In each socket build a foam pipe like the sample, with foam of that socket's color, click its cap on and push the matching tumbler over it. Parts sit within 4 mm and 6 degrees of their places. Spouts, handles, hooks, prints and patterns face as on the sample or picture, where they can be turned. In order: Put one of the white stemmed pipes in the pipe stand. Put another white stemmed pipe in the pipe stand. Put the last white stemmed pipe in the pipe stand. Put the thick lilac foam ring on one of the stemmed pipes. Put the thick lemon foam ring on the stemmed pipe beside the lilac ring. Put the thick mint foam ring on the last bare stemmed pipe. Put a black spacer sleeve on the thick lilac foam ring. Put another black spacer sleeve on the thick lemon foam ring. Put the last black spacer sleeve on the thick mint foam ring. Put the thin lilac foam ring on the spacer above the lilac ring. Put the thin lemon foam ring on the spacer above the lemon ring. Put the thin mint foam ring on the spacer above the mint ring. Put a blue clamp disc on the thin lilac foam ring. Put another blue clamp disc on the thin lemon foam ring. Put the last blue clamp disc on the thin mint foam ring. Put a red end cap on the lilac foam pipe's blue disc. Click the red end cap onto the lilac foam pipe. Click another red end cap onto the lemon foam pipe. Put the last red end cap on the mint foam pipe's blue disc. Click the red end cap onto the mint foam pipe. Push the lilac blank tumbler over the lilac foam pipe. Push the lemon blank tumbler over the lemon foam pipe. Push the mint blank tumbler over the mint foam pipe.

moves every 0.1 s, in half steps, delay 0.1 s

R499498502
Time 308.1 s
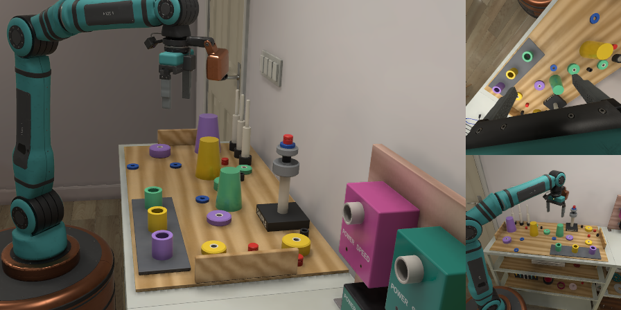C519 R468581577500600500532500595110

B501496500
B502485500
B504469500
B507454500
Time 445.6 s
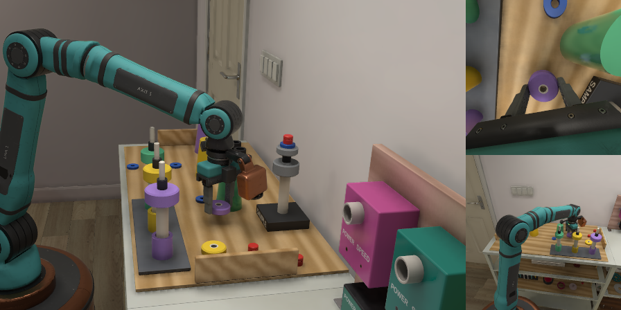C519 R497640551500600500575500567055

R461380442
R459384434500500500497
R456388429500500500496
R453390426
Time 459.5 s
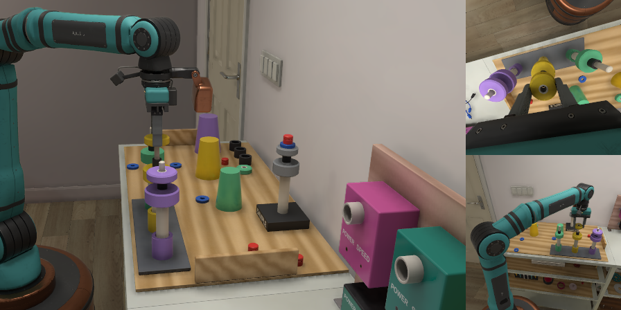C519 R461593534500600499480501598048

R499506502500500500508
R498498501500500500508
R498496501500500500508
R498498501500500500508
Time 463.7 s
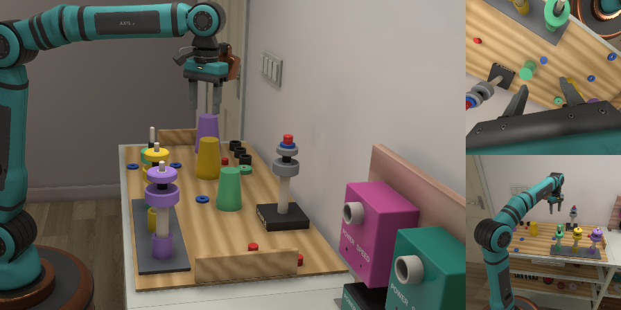C519 R486587582500600500417500556063

R558532621502448499500
R557536619502450499500
R556544615502450499500
R556548613502450499500
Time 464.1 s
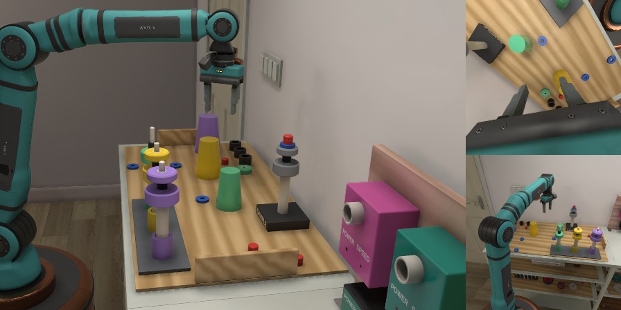C519 R497593604499600500404500527063

R553558612502448499500
R552566608502450499500
R549578603502460499500
R547590597501474498500
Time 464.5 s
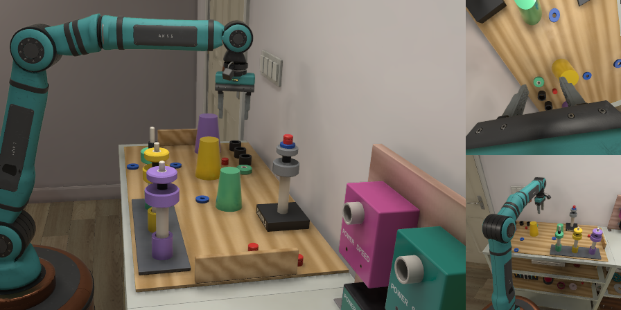C519 R506603623499600500400499499063

R542604586
R535616573
R526626557500498500500
R517630541
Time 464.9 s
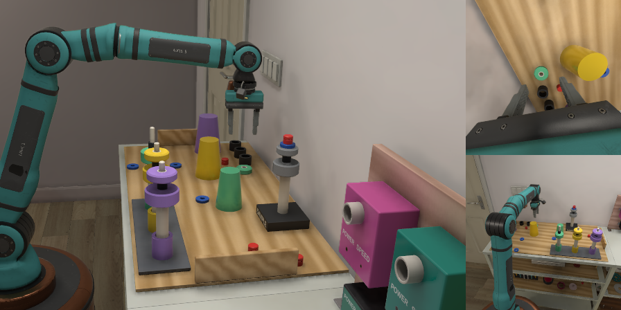C519 R513620636500600500400500491063

R509612525
R503586512
R501550502
R498522501
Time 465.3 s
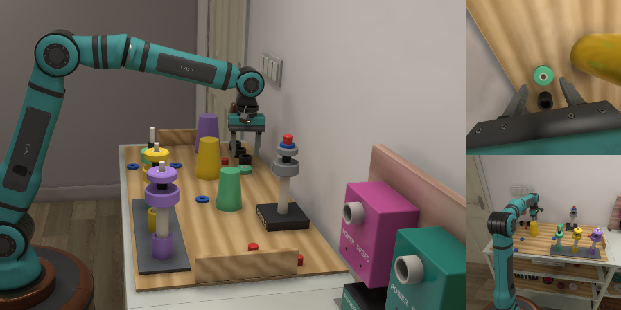C519 R515637641500600499400500490063

hold
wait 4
R497496497
R496496495
hold
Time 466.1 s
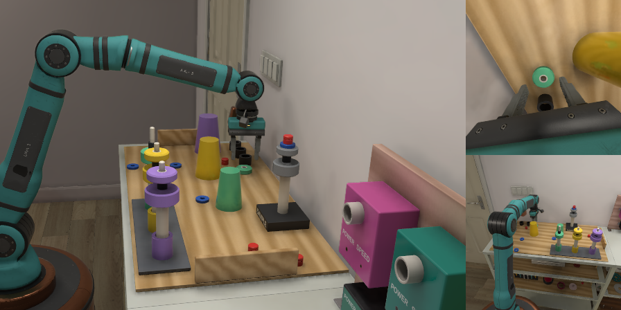C519 R515640641500600500400500490063

hold
hold
R498514499
R498532499
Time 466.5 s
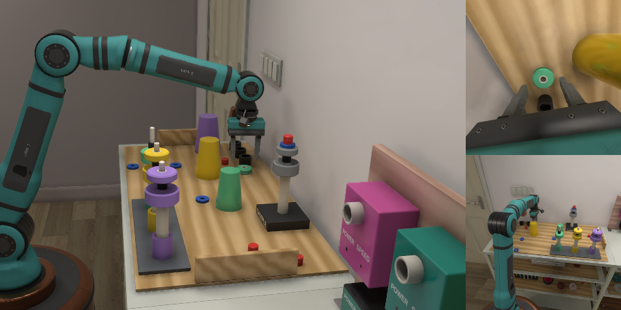C519 R515640640500600500400500490063

R498548499
R499552498502500499497
R499540498502500499496
R498526499500500500497
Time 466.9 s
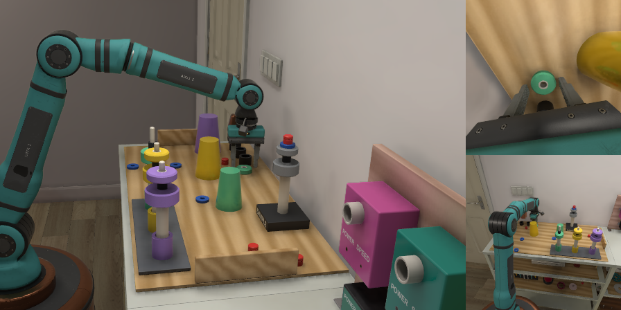C519 R515647640500600500400500490059

hold
R498502499500500500497
hold
R498498499500500500497
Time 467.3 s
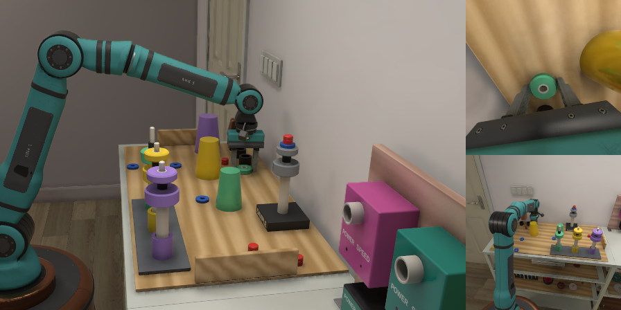C519 R515650640500600500400500490054

hold
R498498501500500500497
hold
R498496499500500500497
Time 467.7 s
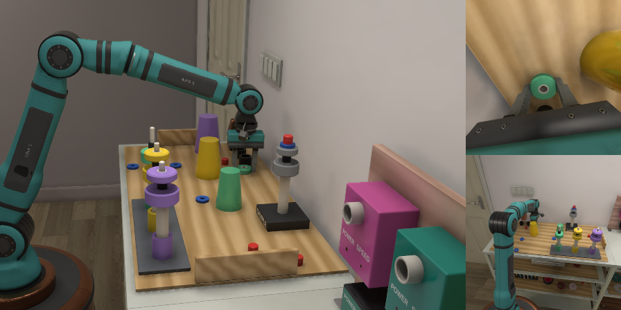C519 R515650640500600500400500490049

hold
hold
R498498499499500498497
R498498499501500498496
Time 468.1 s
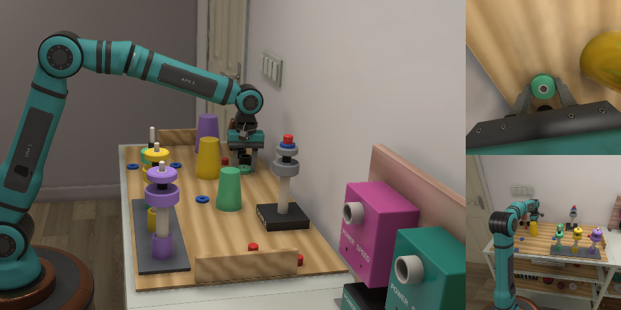C519 R515650640499600500400499490046

R498498499502500499508
R498498499500500500508
R499484498
R498458499
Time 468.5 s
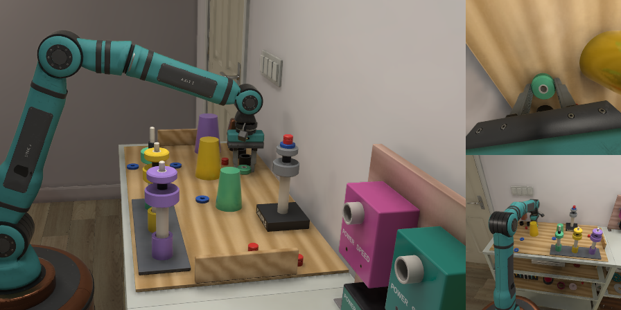C519 R515650640500600500400500490043

R495420495500500500508
R489386489
R482366478
R472358464
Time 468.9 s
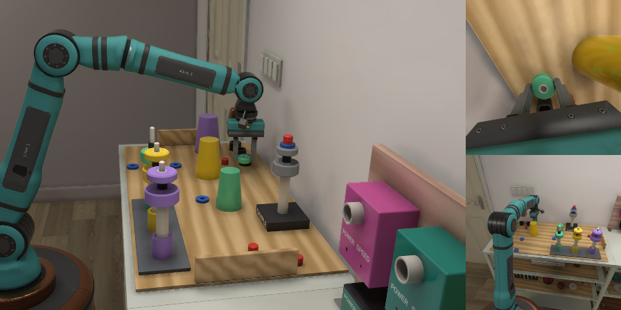C519 R515641640500600500400500490042

R460362451
R448370440500500500508
R439380428
R432392417
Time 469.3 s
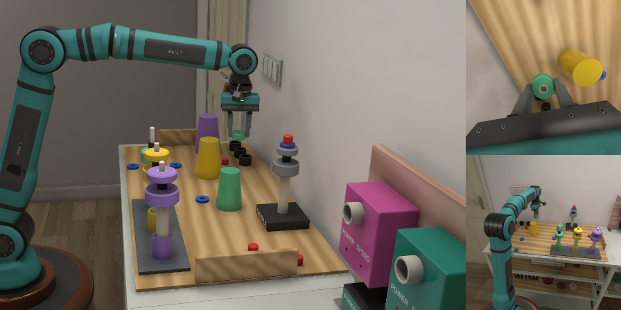C519 R508616632500600500401500490041

R425404407
R419416400
R413428395
R410438392
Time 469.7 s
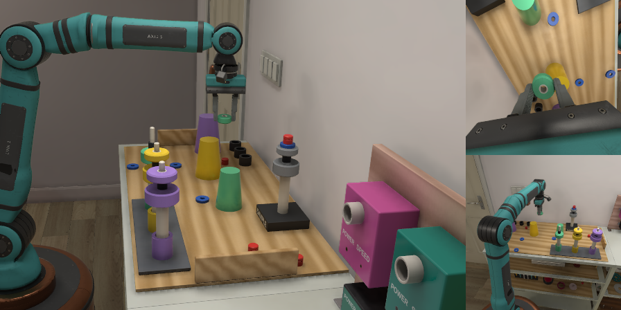C519 R496601617500600500401500490041

R410446390
R409450388
R407456387
R406458385
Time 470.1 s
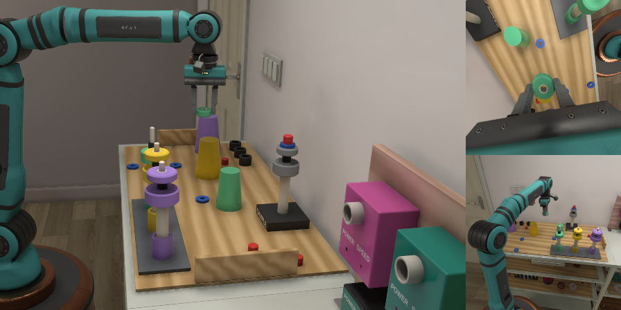C519 R484593602500600500401500490041

R406462385
R406468383
R404476383
R406486383
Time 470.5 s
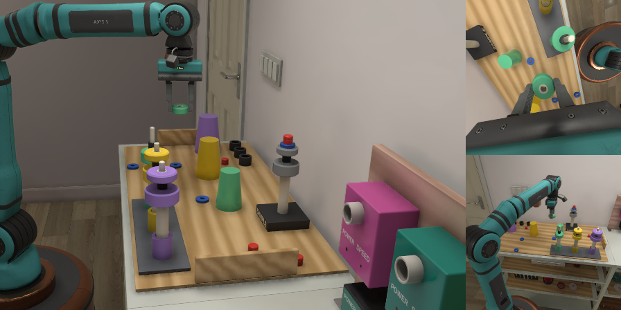C519 R467587581500600501401500490041

R419502400
R441522427
R464530458
hold
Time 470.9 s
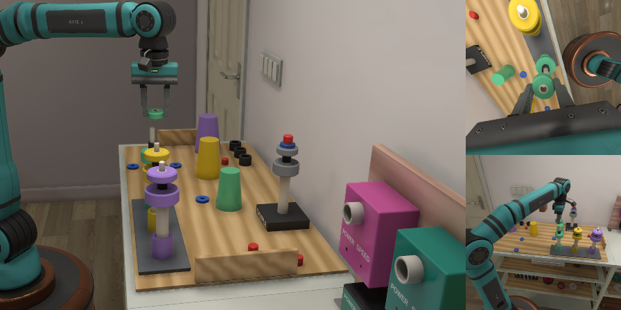C519 R455588566500600501401500490041

R492510494
hold
R498500501
hold
hold
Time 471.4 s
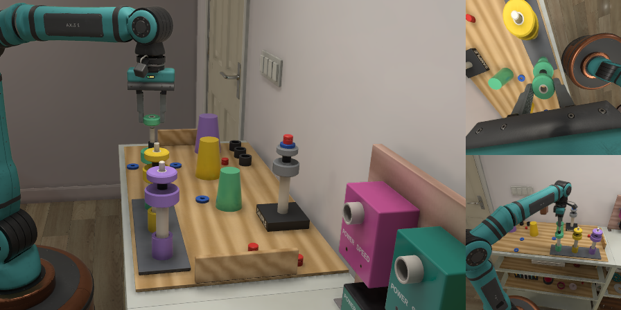C519 R454590564500600500400500490041

hold
hold
R499498502
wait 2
R499504502
R498510501
R498512501
R498510501
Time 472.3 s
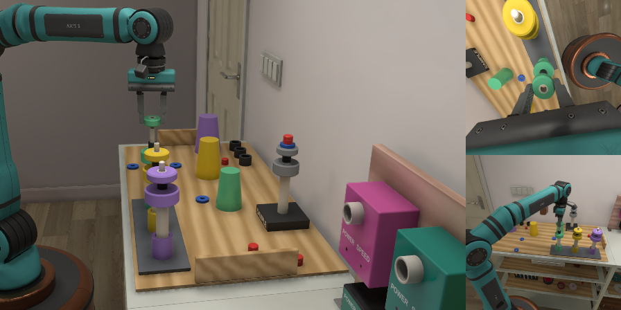C519 R454591564500600500400500490041

R498506501
R498506501
R498506501
R498506501
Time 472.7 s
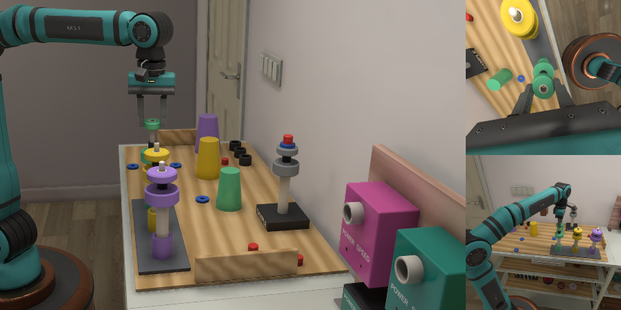C519 R454593564500600500400500490041

R498508501
R498510501
R498508501500500500508
R499502502500500500508
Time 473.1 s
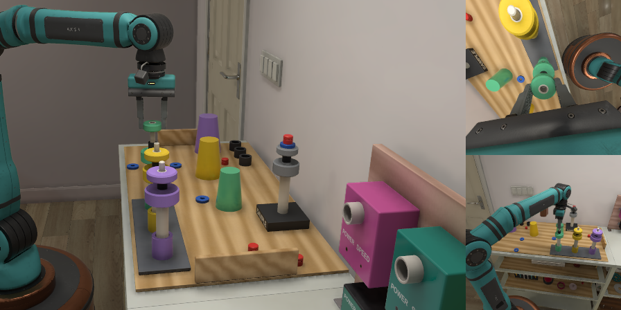C519 R454594564500600500400500490044

R499498502500500500508
R498498501500500500508
R498498501500500500508
R498498501500500500508
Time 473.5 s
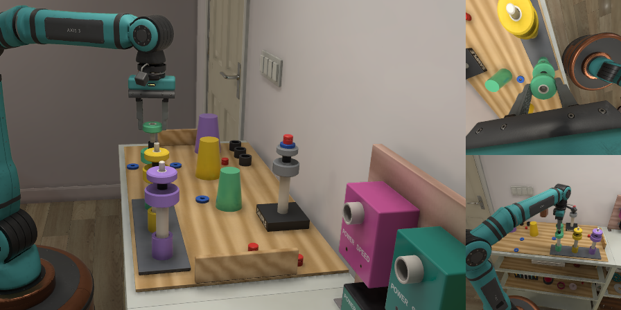C519 R454595564500600500400500490048

hold
R498498501500500500508
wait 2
R496508501500500500508
R496520501
R499530502
R499532502
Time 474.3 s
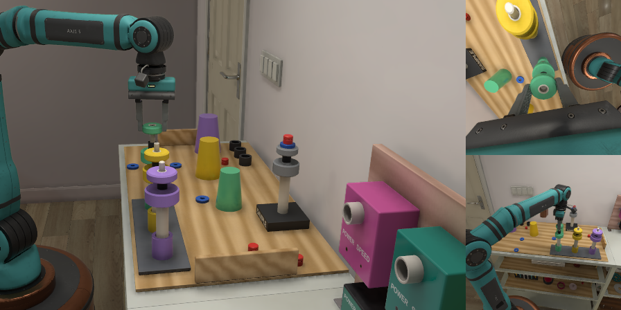C519 R454596564499600500400499490048

R499528502
R498518501
R498508501
R498504501499500498515
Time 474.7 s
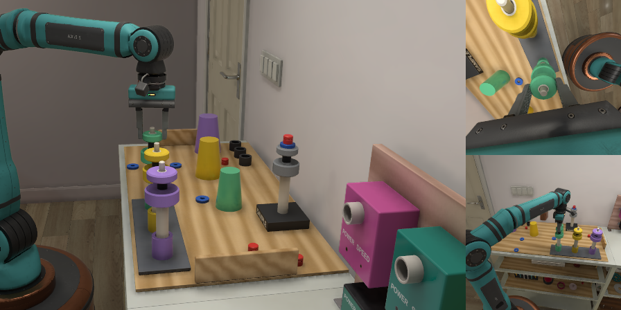C519 R454601564499600500400499490048

hold
hold
R498498501
hold
